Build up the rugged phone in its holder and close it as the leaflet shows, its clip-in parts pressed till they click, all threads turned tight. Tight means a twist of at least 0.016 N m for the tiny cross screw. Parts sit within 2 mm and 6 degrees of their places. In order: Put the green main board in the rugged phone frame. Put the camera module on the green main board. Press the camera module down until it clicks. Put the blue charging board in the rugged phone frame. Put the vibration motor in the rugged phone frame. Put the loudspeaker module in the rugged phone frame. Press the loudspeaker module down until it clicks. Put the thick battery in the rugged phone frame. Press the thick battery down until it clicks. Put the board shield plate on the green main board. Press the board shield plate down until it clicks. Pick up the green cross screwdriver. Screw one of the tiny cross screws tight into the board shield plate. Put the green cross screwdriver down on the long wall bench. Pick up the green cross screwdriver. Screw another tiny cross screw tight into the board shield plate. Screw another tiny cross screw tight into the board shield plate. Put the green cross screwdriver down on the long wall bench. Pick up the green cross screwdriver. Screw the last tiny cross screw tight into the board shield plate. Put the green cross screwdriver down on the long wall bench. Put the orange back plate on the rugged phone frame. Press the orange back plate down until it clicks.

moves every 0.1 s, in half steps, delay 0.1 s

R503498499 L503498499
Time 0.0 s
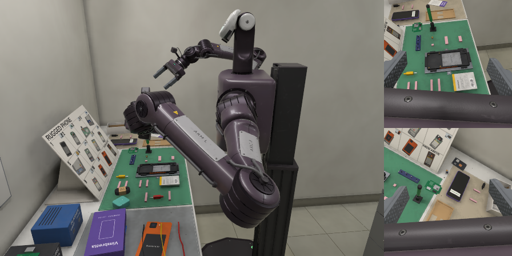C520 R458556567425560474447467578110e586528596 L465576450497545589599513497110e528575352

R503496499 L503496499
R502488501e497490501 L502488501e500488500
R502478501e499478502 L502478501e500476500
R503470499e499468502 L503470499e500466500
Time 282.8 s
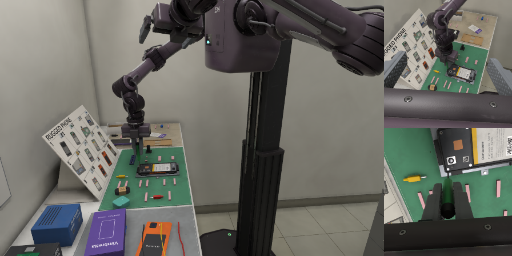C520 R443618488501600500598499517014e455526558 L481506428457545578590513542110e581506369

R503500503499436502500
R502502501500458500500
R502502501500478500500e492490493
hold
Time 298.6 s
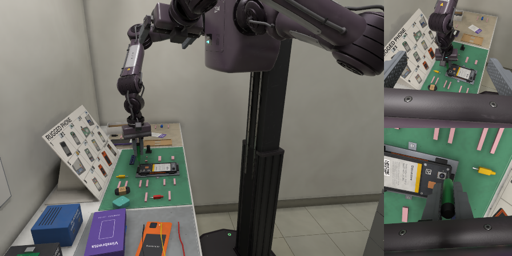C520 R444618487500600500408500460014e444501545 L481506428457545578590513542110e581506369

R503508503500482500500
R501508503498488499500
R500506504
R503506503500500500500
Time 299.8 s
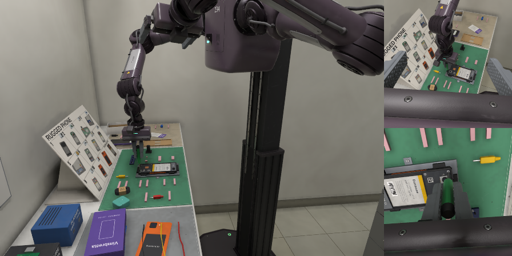C520 R444621487500600500401500514014e446509548 L481506428457545578590513542110e581506369

R500502504498608499500
R501502503500606500500
R501502503500606500500
R500502504498608499500
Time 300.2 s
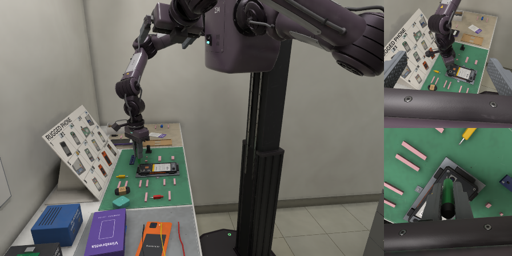C520 R443621487500600500434500575014e447513551 L481506428457545578590513542110e581506369

R500502504498608499500
R499502504499608497500
R499502502501608498500
R500502504500608500500e513522505
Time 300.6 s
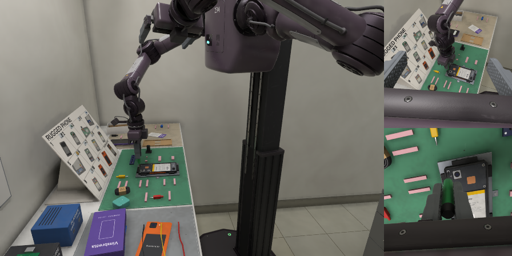C520 R443621488500600500510500599014e451519554 L481506428457545578590513542110e581506369

R503502503499608502500
R501502503500608500500
R500502504498606499500
R500502504498606499500
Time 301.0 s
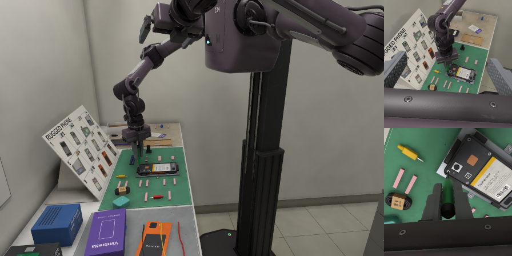C520 R443621488500600500586500552014e455526557 L481506428457545578590513542110e581506369

R502502505500608500500
R502502505500608500500
R503502503500608500500
R503502503500608500500e515518499
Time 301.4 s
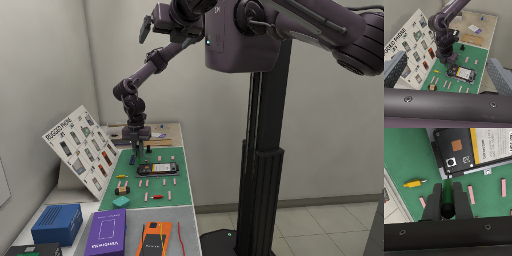C520 R443621488500600500596500473014e460532558 L481506428457545578590513542110e581506369

R503502503500606500500
R502502505498606499500
R503500503500600500500
R503494503500562500500e504506495
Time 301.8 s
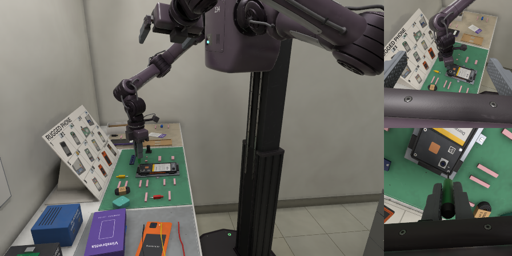C520 R444621488500600499547499412014e464536558 L481506428457545578590513542110e581506369

R501486503500514500500e487488495
R499486502500460500500e476476495
R499494502501418498500e476474495
R499496504500402500500
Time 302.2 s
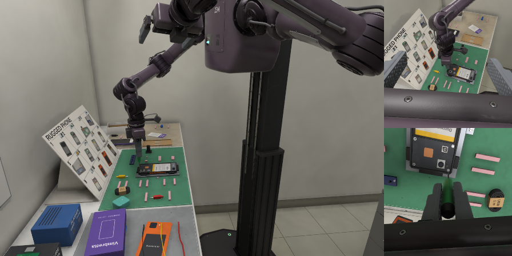C520 R444620488500600500551500414014e460532558 L481506428457545578590513542110e581506369

R499496502500400500500
R499498502500400500500
R499498502500400500500
R501498503499400502500
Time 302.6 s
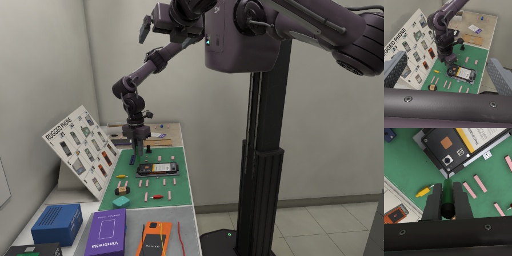C520 R443619488500600500597500475014e456528557 L481506428457545578590513542110e581506369

R502496501499400502500e481474493
R500496500500400500500
R499496502500398500500
R500498500500400500500
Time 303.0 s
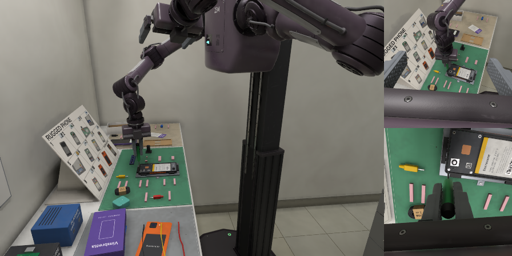C520 R443619488500600500591500541014e453523557 L481506428457545578590513542110e581506369

R500498500500400500500
R502496501500398500500
R501496503497400501500
R503498503497400501500
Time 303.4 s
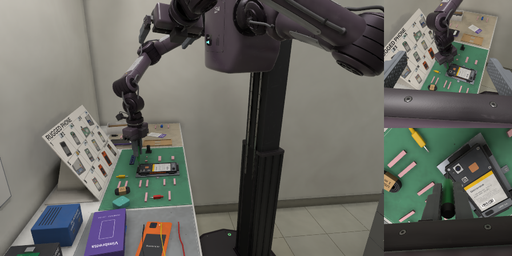C520 R443618487500600500526500596014e450518555 L481506428457545578590513542110e581506369

R502498501500400500500
R502496501500400500500
R502496501500398500500
R504498501499398502500
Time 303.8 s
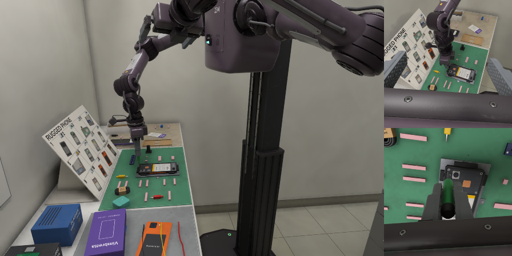C520 R443618487500600500451500587014e447512552 L481506428457545578590513542110e581506369

R504498501499400502500
R503496503500400500500
R503496503500400500500
R502498501500400500500
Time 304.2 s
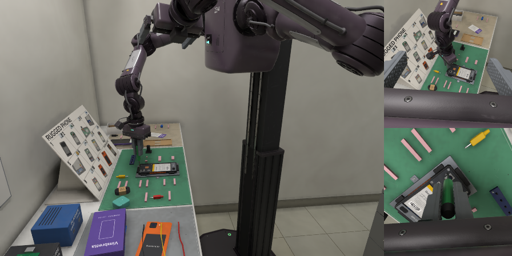C520 R443618487500600500407500537014e446508550 L481506428457545578590513542110e581506369

R503498503500404500500e491468479
R501500503500426500500
R501504503500454500500
R503504503500478500500
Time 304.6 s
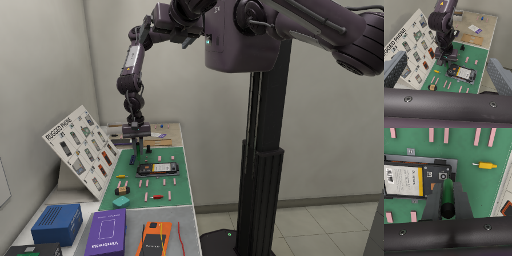C520 R444618487500600500406500465014e444502545 L481506428457545578590513542110e581506369

R501500503
hold
hold
R501502503
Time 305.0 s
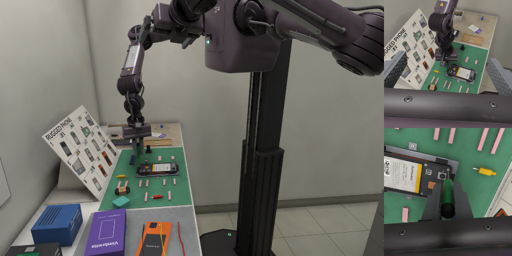C520 R444619487500600500408500460014e444502545 L481506428457545578590513542110e581506369

R501506503500498500500
R501508503
R501508503
R501506503
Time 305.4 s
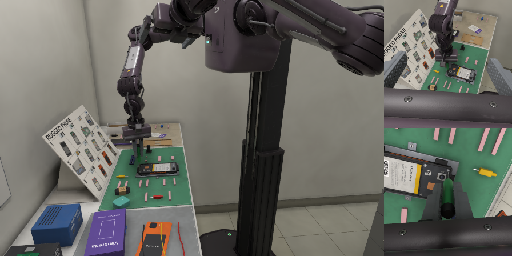C520 R444620487500600500409500459014e444503545 L481506428457545578590513542110e581506369

R501506503
R501504503
R503504503499506502500
R503502503497544501500
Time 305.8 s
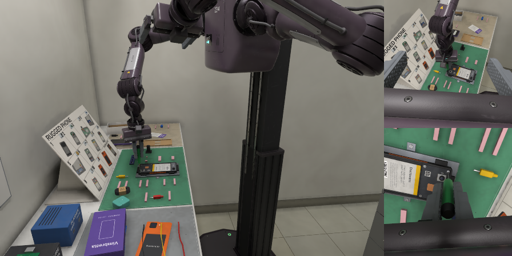C520 R444621487500600500408500461014e444504544 L481506428457545578590513542110e581506369

R501502503498586499500
R499502502499602497500
R501502503498604499500
R499502502500606500500
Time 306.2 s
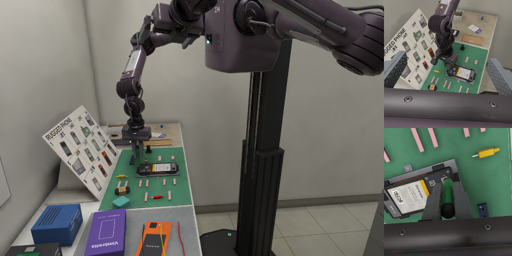C520 R443621487500600500405500530014e446510549 L481506428457545578590513542110e581506369

R501502503500606500500
R500502504498606499500
R500502504498606499500
R499502504499606497500e512524509
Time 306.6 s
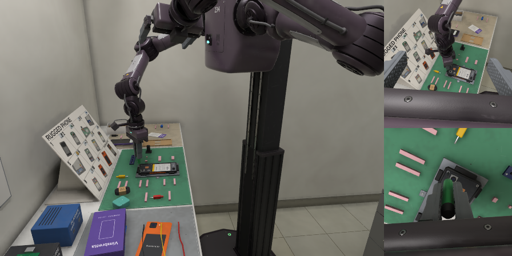C520 R443621487500600500456500590014e449517553 L481506428457545578590513542110e581506369

R500502504498604499500
R501502503500604500500
R501502503500606500500
R500502504498606499500
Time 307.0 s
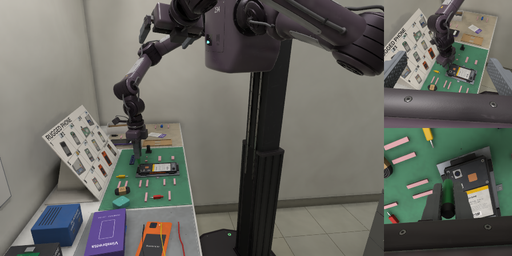C520 R443621488500600500534500594014e452522555 L481506428457545578590513542110e581506369

R500502504498606499500
R502502505498606499500
R501502503500606500500e514520503
R501502503500606500500
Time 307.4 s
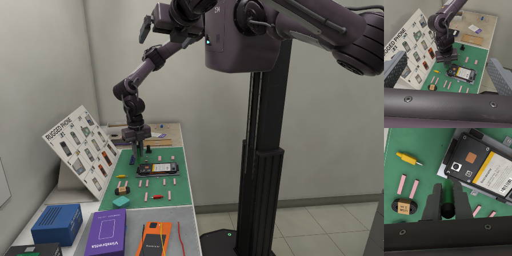C520 R443621488500600500592500540014e456527557 L481506428457545578590513542110e581506369

R501502503500606500500
R500502504498606499500
R503502503497606501500
R503502503499606502500
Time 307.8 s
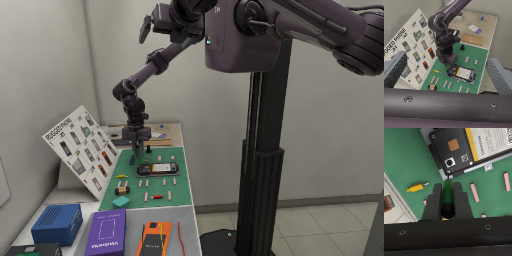C520 R443621488501600500596499471014e459531558 L481506428457545578590513542110e581506369

R503502503500604500500
R504502501500606500500
R502500501500598500500e514514497
R501494503498560499500
